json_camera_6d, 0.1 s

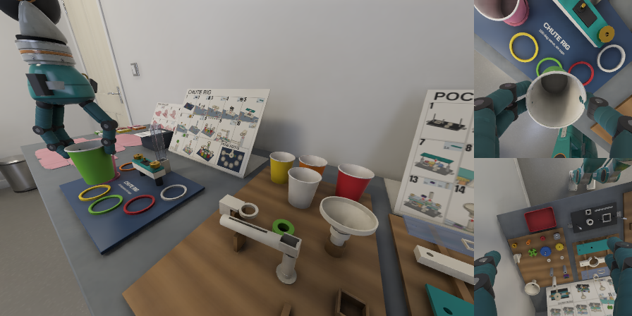R 358 -8 -231, 0 91 40, -70 -29 66, 126, tips 0 -75 146, 12 74 147, -12 74 147. L -306 -21 324, 1 91 41, 100 -4 6, 58, tips 0 42 146, 12 -33 147, -12 -33 147. Base. Head 46 24. Camera 269, 0 -91 -41
{"right": {"position": [0.358, -0.008, -0.231], "rotation": [-0.717, 0.283, -0.637, -0.697, -0.289, 0.656], "gripper": 0.126, "thumb": [0.000, -0.075, 0.146], "index": [0.012, 0.074, 0.147], "middle": [-0.012, 0.074, 0.147]}, "left": {"position": [-0.306, -0.021, 0.324], "rotation": [-0.071, -0.409, 0.910, 0.997, -0.036, 0.062], "gripper": 0.058, "thumb": [0.000, 0.042, 0.146], "index": [0.012, -0.033, 0.147], "middle": [-0.012, -0.033, 0.147]}, "base": [0.000, 0.000, 0.000], "head": [0.800, 0.419]}

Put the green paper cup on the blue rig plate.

{"right": {"position": [0.358, -0.008, -0.230], "rotation": [-0.717, 0.282, -0.637, -0.697, -0.288, 0.657], "gripper": 0.126, "thumb": [0.000, -0.075, 0.146], "index": [0.012, 0.074, 0.147], "middle": [-0.012, 0.074, 0.147]}, "left": {"position": [-0.317, 0.018, 0.338], "rotation": [-0.071, -0.409, 0.910, 0.997, -0.031, 0.064], "gripper": 0.055, "thumb": [0.000, 0.041, 0.146], "index": [0.012, -0.032, 0.147], "middle": [-0.012, -0.032, 0.147]}, "base": [0.000, 0.000, 0.000], "head": [0.800, 0.419]}
